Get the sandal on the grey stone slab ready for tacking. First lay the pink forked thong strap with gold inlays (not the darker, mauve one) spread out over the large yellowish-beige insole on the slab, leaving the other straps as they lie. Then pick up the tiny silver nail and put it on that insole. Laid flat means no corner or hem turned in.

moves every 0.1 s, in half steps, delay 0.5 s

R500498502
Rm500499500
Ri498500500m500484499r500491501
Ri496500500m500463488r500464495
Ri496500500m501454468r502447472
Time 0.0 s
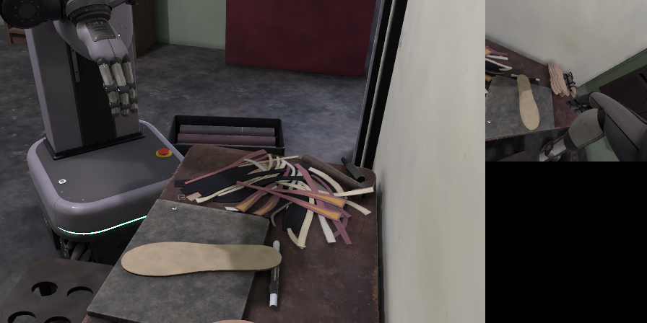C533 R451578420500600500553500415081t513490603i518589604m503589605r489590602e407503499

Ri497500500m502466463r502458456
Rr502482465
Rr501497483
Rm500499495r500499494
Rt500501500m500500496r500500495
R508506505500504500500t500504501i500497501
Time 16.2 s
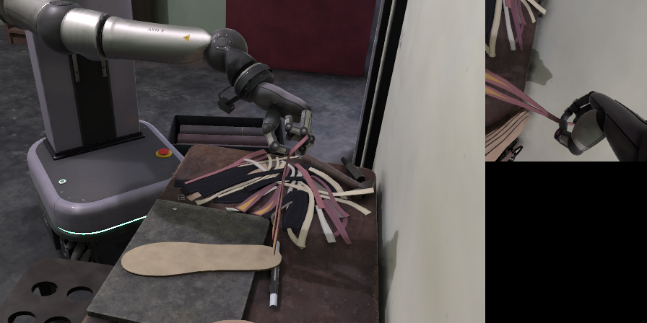C533 R518592402504559419600500505000t515532590i516543592m505537554r491535548e422564457

hold
hold
hold
hold
hold
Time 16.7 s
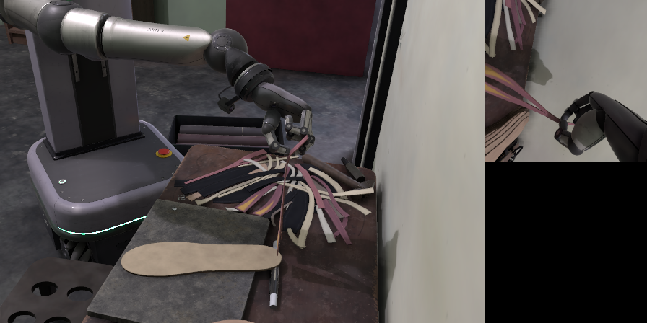C533 R518592402504559419600500505000t515532590i516543592m505537554r491535548e422564457

hold
hold
hold
hold
hold
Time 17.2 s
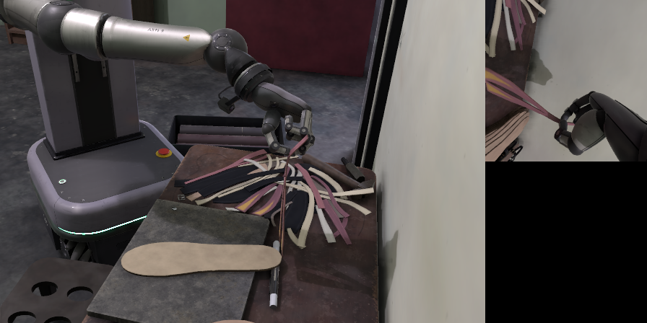C533 R518592402504559419600500505000t515532590i516543592m505537554r491535548e422564457

hold
hold
hold
hold
hold
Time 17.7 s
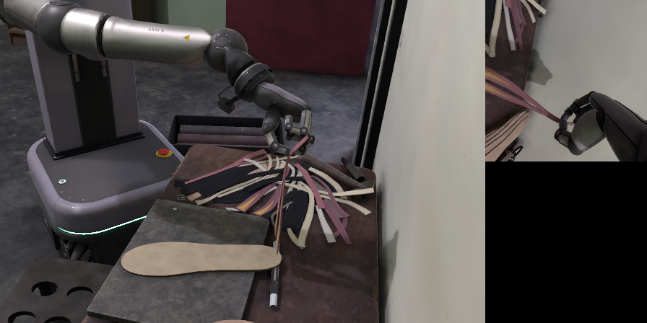C533 R518592402504559419600500505000t515532590i516543592m505537554r491535548e422564457

hold
hold
hold
hold
hold
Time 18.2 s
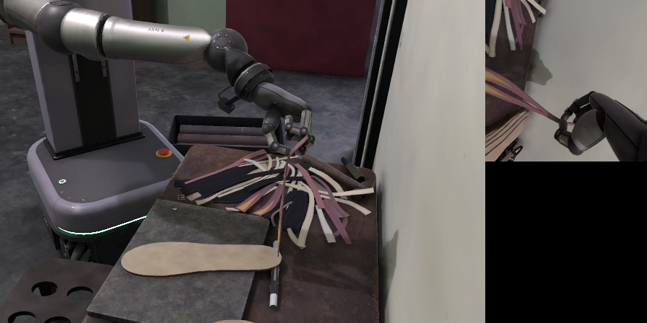C533 R518592402504559419600500505000t515532590i516543592m505537554r491535548e422564457

hold
hold
hold
hold
hold
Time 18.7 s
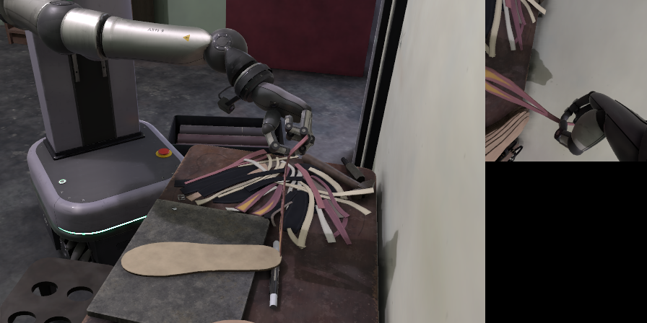C533 R518592402504559419600500505000t515532590i516543592m505537554r491535548e422564457

hold
hold
hold
hold
hold
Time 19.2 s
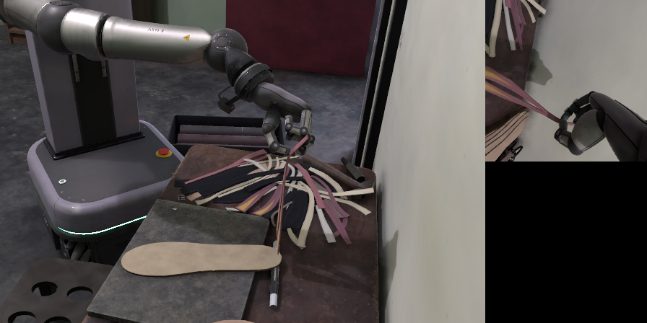C533 R518592402504559419600500505000t515532590i516543592m505537554r491535548e422564457

hold
hold
R492508495
R481518490
R457530486
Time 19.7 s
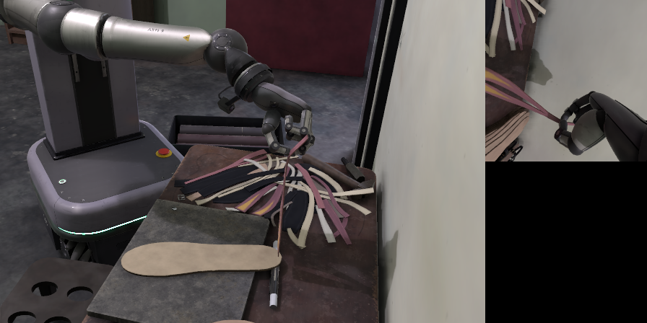C533 R518592402504559419600500505000t515532590i516543592m505537554r491535548e422564457

R433538487e424518454
R410542491502500500500e403518446
R398544494504500500500e390518449
R392544493506500501500e390516457
R394550496508500501500e391522467
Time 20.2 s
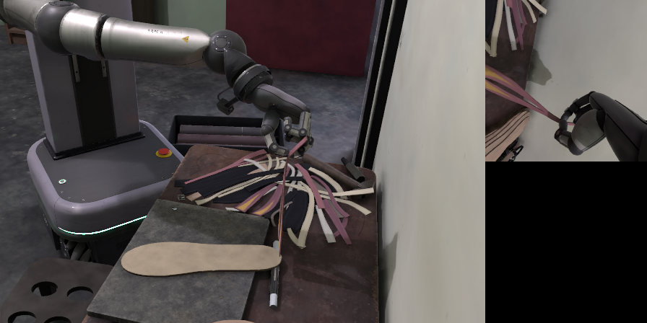C533 R516594401504559419600500505000t515532590i516543592m505537554r491535548e420565455

R396558496508500501500
R402566496508500501500
R408574497508500499500
R414582498510500497500
R422590500511500493500
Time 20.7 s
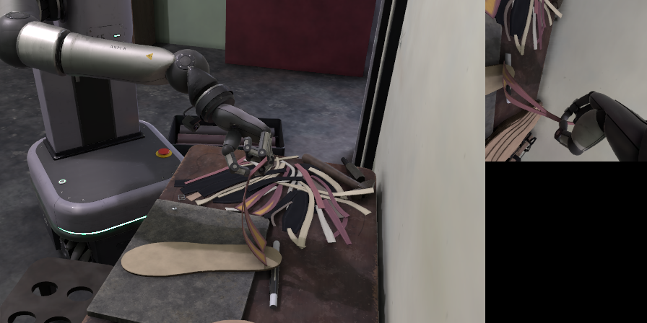C533 R501602399505560420600500505000t515532590i516543592m505537554r491535548e403567447

R428594501511500489500
R440596502513498487500
R450592501515498485500
R462578500517498488500
R474560501517498490500
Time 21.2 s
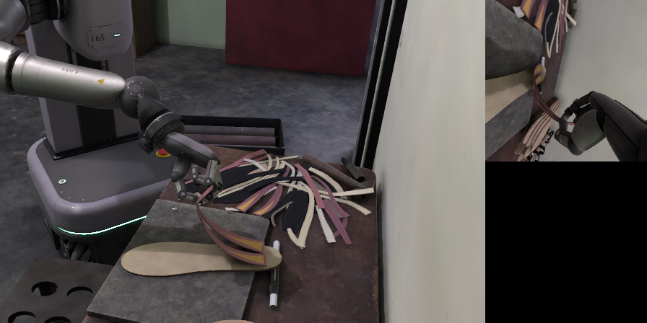C533 R480617398505565424600498505000t515532590i516543592m505537554r491535548e382574444

R486536503
R494518501507500495500
hold
hold
hold
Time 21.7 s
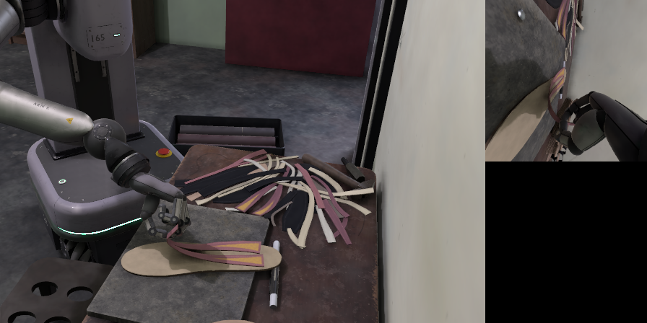C533 R469635398512571431599489506000t515532590i516543592m505537554r491535548e373583446

hold
Rt500502499i500497498m500500501
Rt500498500i499503499m500499504r500499503
Rt500494501i499510500m500498504r500498506
Rt500493501i498512500m500500506r500498506
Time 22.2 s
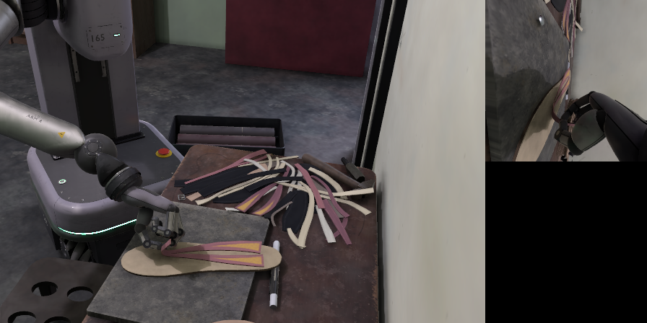C533 R468639398514574434599486505000t514532590i516543592m505537554r491535548e372584446

Ri499509501r500500504
Rt500497500m500501503
Ri500501500m500500502
hold
R497494508
R494486520
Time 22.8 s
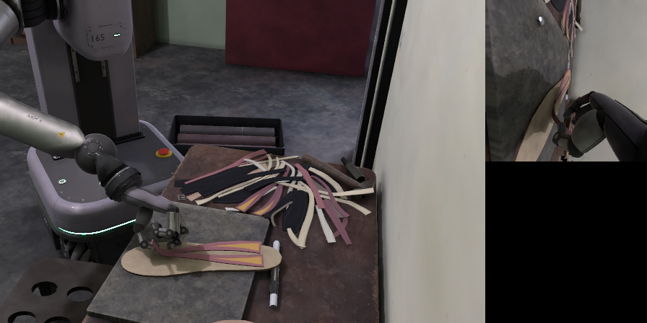C533 R468639398514574434599486505007t514525591i515554592m505537561r492533555e372584446

R495468530506504505500e484486498
R499444534517512510500
R507426533533522515500
R515420530548532521500
R516438546559540516500
R511468575562544504500
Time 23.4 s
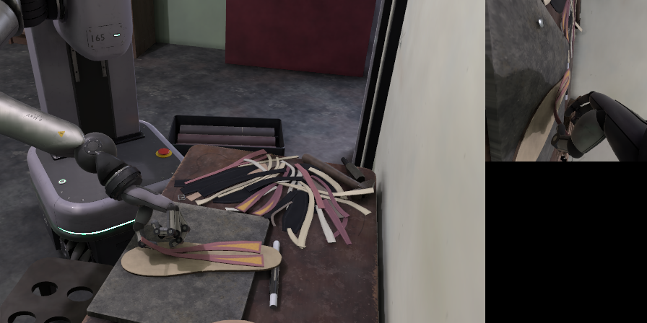C533 R468638400514574434599486505009t514524590i515555592m505536562r492534555e370584446

R502498605563550492500e504504500
R496518622560552484500e492524503
R494528618556550481500
R494534602550544483500
R495542576537534488500
